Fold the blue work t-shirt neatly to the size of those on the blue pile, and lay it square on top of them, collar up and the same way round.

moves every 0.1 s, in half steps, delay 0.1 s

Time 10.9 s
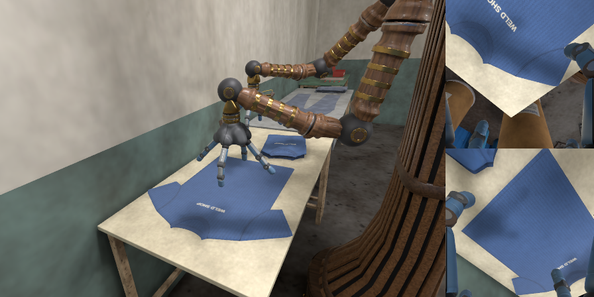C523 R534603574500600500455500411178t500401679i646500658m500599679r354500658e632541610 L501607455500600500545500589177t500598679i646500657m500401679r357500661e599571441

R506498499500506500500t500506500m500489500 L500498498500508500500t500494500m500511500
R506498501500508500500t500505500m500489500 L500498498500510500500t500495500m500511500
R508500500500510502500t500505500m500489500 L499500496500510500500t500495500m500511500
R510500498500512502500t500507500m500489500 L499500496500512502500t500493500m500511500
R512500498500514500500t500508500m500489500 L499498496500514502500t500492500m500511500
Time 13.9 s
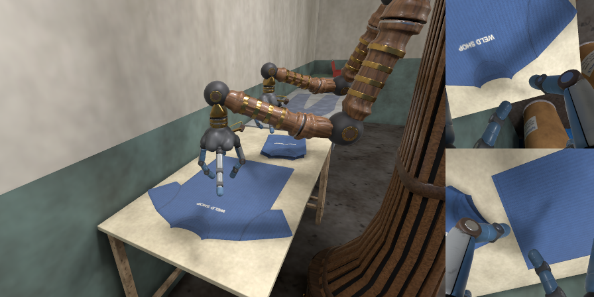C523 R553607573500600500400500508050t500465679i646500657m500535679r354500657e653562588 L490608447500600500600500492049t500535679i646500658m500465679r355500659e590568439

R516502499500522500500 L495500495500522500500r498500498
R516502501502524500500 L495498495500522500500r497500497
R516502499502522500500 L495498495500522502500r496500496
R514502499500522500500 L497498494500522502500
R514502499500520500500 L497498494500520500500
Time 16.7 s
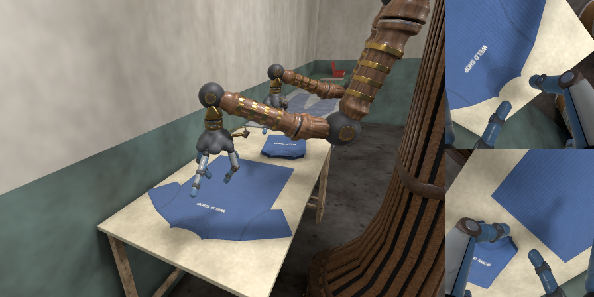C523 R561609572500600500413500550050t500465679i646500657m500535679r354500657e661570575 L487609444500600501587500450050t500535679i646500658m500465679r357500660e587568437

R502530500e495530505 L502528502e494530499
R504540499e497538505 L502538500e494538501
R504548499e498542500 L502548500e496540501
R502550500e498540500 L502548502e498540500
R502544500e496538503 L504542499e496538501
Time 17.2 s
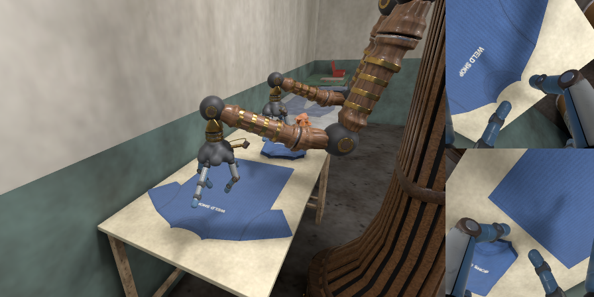C523 R560621572500600500413500550050t500465679i646500657m500535679r354500657e661580574 L486621444500600501587500450050t500535679i646500658m500465679r357500660e587579437

R504538501e497538505 L504538499e496538501
R504538501e497538505 L502538502e494538501
R502540502e495538505 L502538502e494538501
R502538500e495538505 L502536500e494538501
R502538500e495538505 L502538500e494538501
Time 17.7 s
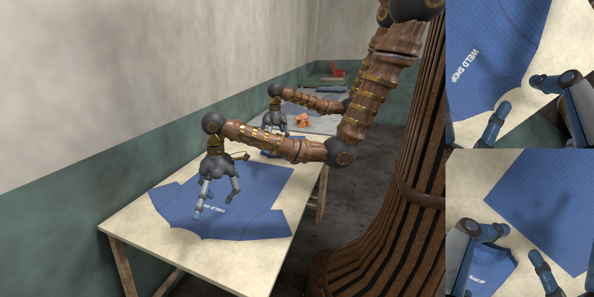C523 R560633572500600500413500550050t500465679i646500657m500535679r354500657e661592574 L486633444500600501587500450050t500535679i646500658m500465679r357500660e587590437

R504538499e497538505 L502538500e496538501
R504536501e495538505 L504536499e494538499
R502540502e495538505 L504538501e496538499
R502540500e495538505 L502540502e496538501
R504538499e495538505 L502538500e494538501
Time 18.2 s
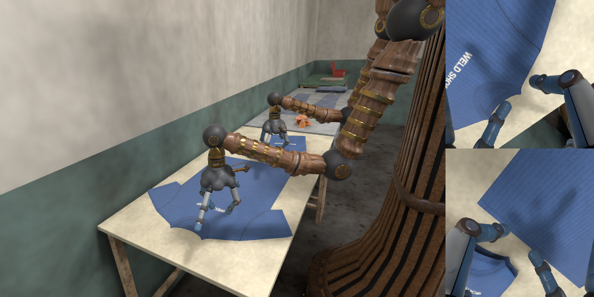C523 R560644572500600500413500550050t500465679i646500657m500535679r354500657e661603574 L487644444500600501587500450050t500535679i646500658m500465679r357500660e587601437

R502538502e495538505 L502536500e494538501
R502540502e495538505 L502536500e494538501
R504538499e495538505 L502536502e494538501
R504536499e495538505 L502536502e494538501
R502530500e493536507 L502530500e494538499
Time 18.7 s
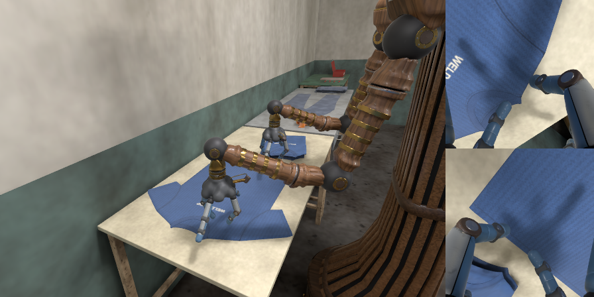C523 R561655572500600500413500550050t500465679i646500657m500535679r354500657e661614574 L486655444500600501587500450050t500535679i646500658m500465679r357500660e587613437

R502522502e492530510 L502522500e492532500
R502512502e493516507 L502510500e494518501
hold
R504500499
R504500499
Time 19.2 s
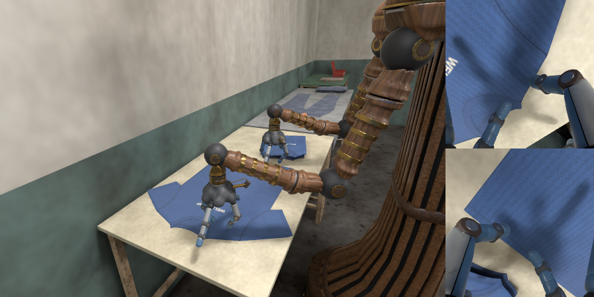C523 R561658572500600500413500550050t500465679i646500657m500535679r354500657e660618575 L486658444500600501587500450050t500535679i646500658m500465679r357500660e586617437

hold
hold
R502504500 L502502502
R502506500 L502506502
R504512501502500498500 L502512502
R504518501 L502518500
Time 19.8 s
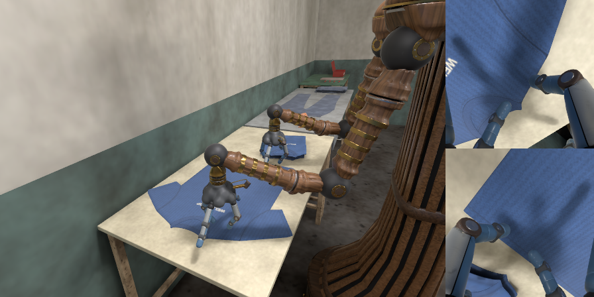C523 R561659572500600500413500550050t500465679i646500657m500535679r354500657e660619575 L486659444500600501587500450050t500535679i646500658m500465679r357500660e587617437

R502522502504500499500 L502520500
R502520502504500499500 L502520500
R502520502504500499500 L502520500
R502520502 L502518502
R502520502502500500500 L502518502
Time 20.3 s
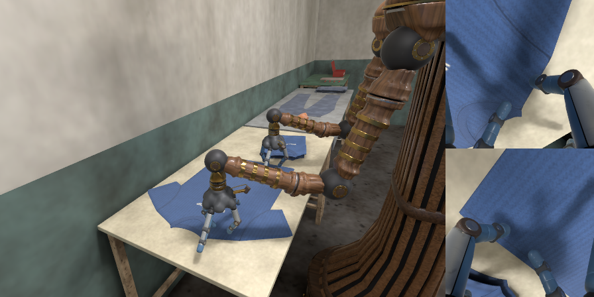C523 R561665573502600503413500550050t500465679i646500657m500535679r354500657e661619573 L486665444500600501587500450050t500535679i646500658m500465679r357500660e588618437

R502520502504500499500 L502518500
R502514502 L502514500
R502508500 L502508500
R502504500500500500500
hold
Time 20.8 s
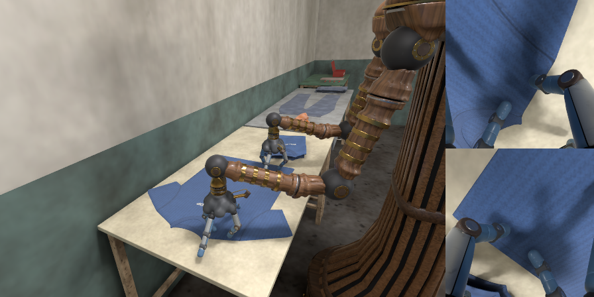C523 R561669573503600506414500550050t500465679i646500657m500535679r352500656e661619572 L486669444500600501587500450049t500535679i646500658m500466679r357500660e589618437

R502502502r502500502
hold
hold
R502502502r503500502 L502500502
R502504502 L502502502
R502506502r502500501 L502504500
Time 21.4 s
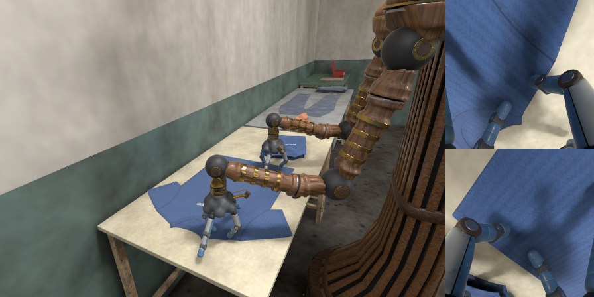C523 R561669573503600506414500550050t500465679i646500657m500535679r353500656e661619572 L486669444500600500587500450049t500534679i646500658m500466679r357500660e589618437

R502508500r503500503 Lm500499501
Rr502500502 L500504502t500501500
Rt500501501m500498500r503500503 Lt500499500m500501500r497500497
Rt500503499i498500501m500493498 L502504500t500496499i499500501m500505498r498500498
Rt500508496i494500505m500486494r507500506 Lt500491497i495500505m500511495r501500501
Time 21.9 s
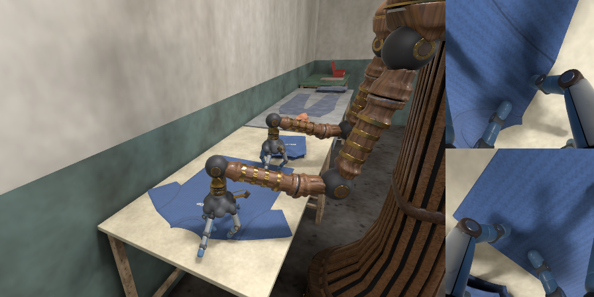C523 R561669573504600506413500550045t500468678i645500658m500532678r352500656e661619573 L486669444500600500587500450046t500533678i646500658m500467678r358500661e589618437

Rt500511495i492500506m500483492 Lt500490496i493500506m500515494r505500504
Rt500507498i492500506m500490496 L502502502500500500500i491500507m500510496r508500506
Rt500502500i492500506m500498500 Lt500498499i491500507m500504499r508500506
Rt500498502i492500505m500503503r507500506 Lt500502502i494500504m500498502r508500506
Rt500497502i492500505m500505503 Lt500504503m500495503r507500505
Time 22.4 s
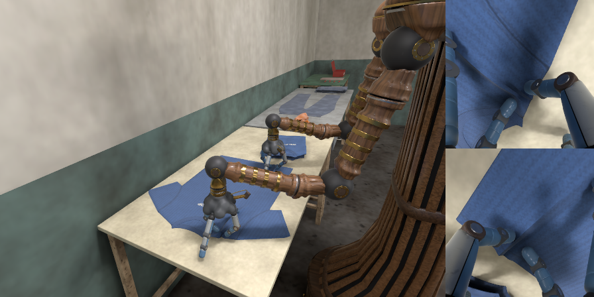C523 R561670573504600507414500550024t500476675i635500666m500520674r353500656e661619572 L486670444500600500587500450025t500524675i631500670m500479674r367500668e589618437

Rt500497502i493500505m500505503r505500504 Li501500499r502500501
Rt500497502i499500501m500505503 Li499500500m500497502r496500497
Rt500497503i514500490m500506504r501500501 Lt500501501i500500499m500499501r495500496
Rt500499501i512500491m500501501r502500502 Lt500498499i499500501m500505498r499500499
Rt500503499i504500497m500494497r504500504 Lt500493498i495500503m500511495r503500502
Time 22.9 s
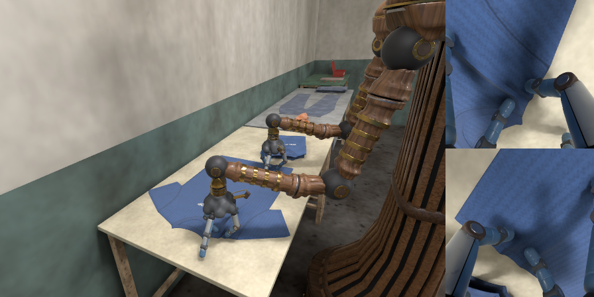C523 R561670573503600507414500550031t500474677i642500661m500525677r352500656e661619572 L486670444500600500587500450029t500525676i630500669m500476676r367500668e589618437

Rt500508496i494500505m500486493r507500506 Lt500488494i493500504m500518490r507500504
Rt500511495i492500506m500483492 Lt500487493i496500502m500520489r507500504
Rt500514492i492500506m500479488 Lt500489494i495500503m500517491r507500504
Rt500510495i492500506m500486492r507500506 Lt500494498i494500503m500508496r507500504
Rt500503500i492500505m500496499 Lt500494498m500507496r507500503
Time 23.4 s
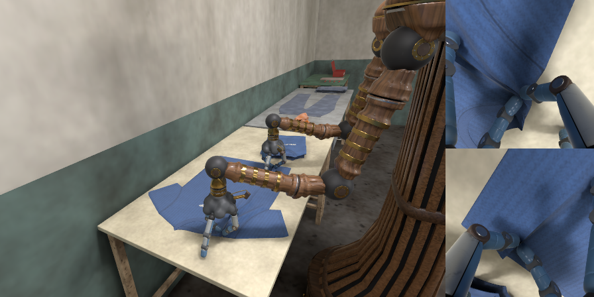C523 R561670573504600507414500550000t500487671i635500667m500505667r353500656e661619572 L486670444500600500587500450000t500513672i622500675m500493668r377500674e589618437

Rt500504499i492500505m500497499r507500506 Lt500493497m500509496r505500502
Rt500505499i492500505m500496500 Lt500494499i496500502m500505500r504500502
Rt500504500i492500505m500498502 Lt500496501i496500502m500501503r503500502
Rt500502501i494500504m500500503r505500504 Lt500497500i499500500m500500502r500500499
Rt500498502i503500498m500506504r504500503 Lt500501501i513500493m500495504r487500493
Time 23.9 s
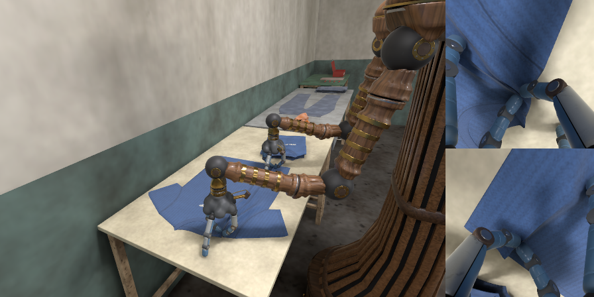C523 R561670573503600506414500550000t500489674i631500669m500505671r353500656e661619572 L486670444500600500587500450001t500512676i617500677m500492672r384500677e589618437

Rt500493504i512500491m500513507r501500502 Lt500506502i520500488m500490505r476500485
Rt500492504i513500490m500514507 Lt500508504i521500487m500488506r479500487
Ri511500491r502500502 Lt500509504i516500489r485500489
Rt500493503m500507503r503500503 L502500500t500508504i511500491m500494503r491500493
Rt500496502i502500498m500504502 Lt500504502m500497501
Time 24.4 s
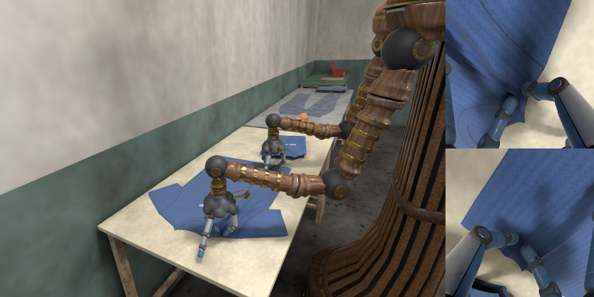C523 R561670573503600507413500550013t500483677i645500658m500516677r352500655e661619572 L486670444500600500587500450018t500519678i643500661m500481678r357500660e589618437

Lt500498500i502500498m500503499r499500499
Rt500501500i499500501m500498499r504500504 Lt500495498i498500501m500508496r505500504
Rt500504499i493500506m500493497r507500506 Lt500493496i494500505m500512494r508500506
Rt500507496m500488493r508500507 Lt500493496i493500505m500511494r508500506
Rt500512493i492500506m500482489r508500507 Lt500491495i495500504m500514492r508500506
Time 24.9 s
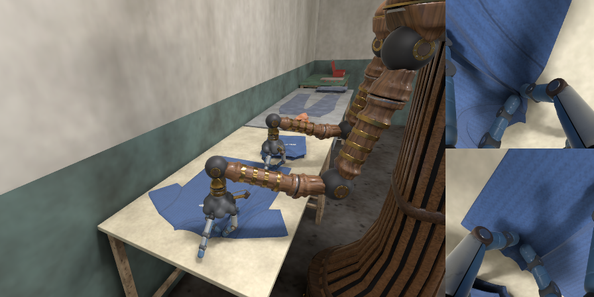C523 R561670573504600507414500550003t500487675i640500662m500510674r353500657e661619573 L486670444500600500587500450002t500512675i635500667m500490674r362500664e589618437

Ri492500506 Lt500492496i496500502m500512493r508500505
Rt500506497i492500506m500492495 Li499500501r508500505
Rt500512492i492500505m500484488 Lt500486491m500520485r508500505
Rt500514491i492500505m500481486 Lt500483489i495500503m500524482r508500505
Rt500515490i492500505m500480485 Li497500502r508500505
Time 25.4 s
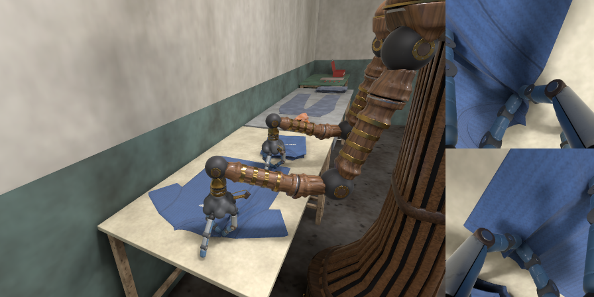C523 R561670573504600507414500550000t500491673i632500668m500505671r353500657e661619572 L486670444500600500587500450000t500510675i630500671m500491673r374500672e589618437

Ri492500505 Li498500501r509500504
Ri492500505 Lt500483488i498500501m500525481r508500504
Ri492500505
Ri492500505 Li497500502
Ri492500505m500480485 Li497500502
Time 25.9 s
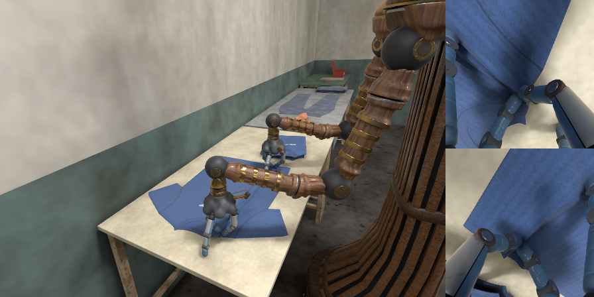C523 R561669573503600506414500550000t500491674i630500670m500505671r353500657e661619572 L486670444500600500587500450000t500510675i626500673m500491673r384500677e589618437

Ri492500505
Li499500500
R502504502
R500500502i493500504 L500492502
R499492504 L496486503i497500501
R495482507496500501500 L493476505i496500502
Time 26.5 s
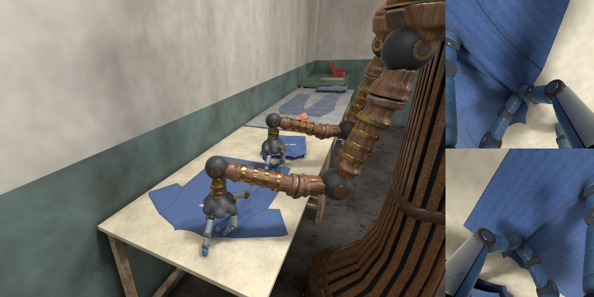C523 R560669573503600506414500550000t500491674i627500672m500504671r354500658e660619573 L486669444500600500587500450000t500510675i623500674m500491673r384500677e588618437

R489472508t500516489i495500503r508500506e485488529 L489468506i495500502
R487464509496498503500t500515490i496500502r508500506e482486534 L487464509i496500502
R487460509496498503500t500512492m500484489r508500506 L487462509i496500501
R488460511496500503500r508500505 L487460509i497500501
R488462511496500503500t500513491i498500501m500483488r508500505 L487460507
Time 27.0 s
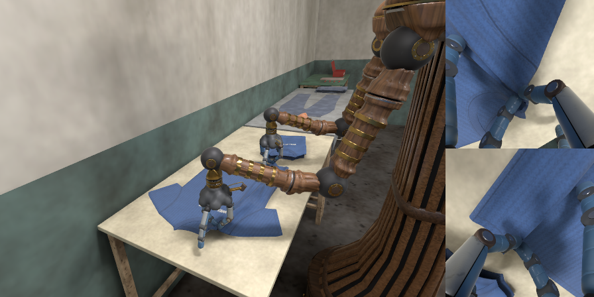C523 R557660575502600503413500550000t500491674i620500676m500504671r367500668e656616580 L482660446500600500587500450000t500510675i616500677m500491673r384500677e582616438

R487462509496500501500t500516489m500480484r508500505 L487460507
R487462509496500501500t500495505i527500482m500509508r483500487 L487462509
R490466510t500496505m500508508 L489466508
R491470508498500502500t500498503m500506506 L489468506e475488495
R495478505t500503501m500499502 L493476505e477490478
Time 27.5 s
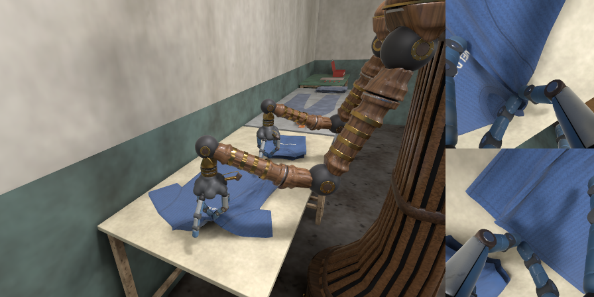C523 R553650578501600501413500550004t500487678i642500661m500511678r357500660e651613586 L478650448500600500587500450000t500510675i615500677m500491673r384500677e576613438

R498488502498500500500t500505500m500495500 L496486503e484492469
R500494500t500505500m500495500
Rt500506497i499500501m500490495r501500501
Rt500516490i494500505m500476484r505500504
Rt500515491i492500506m500478486r508500506
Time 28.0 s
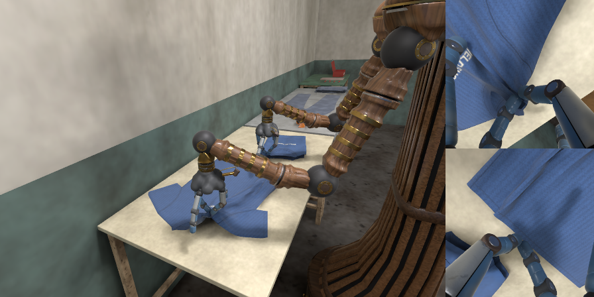C523 R552648578500600500413500550000t500492679i645500658m500507679r355500658e650612586 L477648449500600500587500450000t500510675i615500677m500491673r384500677e575612434

Rt500507496i492500506m500489493r508500506
Rt500501499i492500506m500496498r508500506
Ri492500505m500497498r508500505
Ri492500505r506500504
Rt500498500i497500502m500501499r501500501
